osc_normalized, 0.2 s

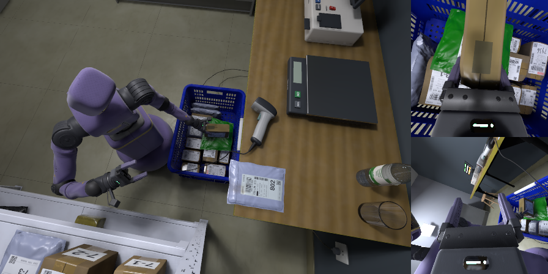R 393 -4 767, 24 97 11, 50 -3 -87, 68. L 252 423 255, 44 55 -71, 79 -62 1, 57. Camera 640 143 1456, -28 18 -94, 58 81 -2

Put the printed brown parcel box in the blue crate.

[0.000, 0.000, 0.000, 0.000, 0.000, 0.000, -1.00, -0.001, -0.005, -0.027, 0.000, 0.000, 0.000, -0.45]
